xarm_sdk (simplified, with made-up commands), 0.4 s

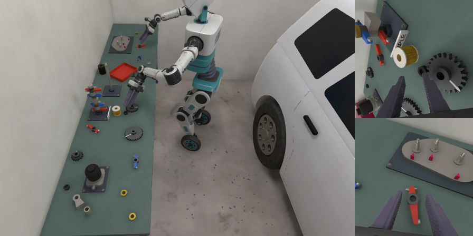R 678 -211 68, 52 38 -77, 59 -81 0, 51. L 367 603 66, 21 67 -71, -24 -66 -71, 38. Base. Camera -294 1504 1129, 21 -64 -74, -93 -35 4
right.set_servo_cartesian([678.4, -211.1, 68.2, 179.8, -40.0, 36.1])
right.set_gripper_position(342)
left.set_servo_cartesian([367.4, 603.2, 66.5, -135.0, 1.2, -18.8])
left.set_gripper_position(252)
base.move(0.0, 0.0, 0.0)

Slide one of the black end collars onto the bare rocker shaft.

left.set_servo_cartesian([367.5, 603.2, 66.4, -146.9, 32.7, -57.6])
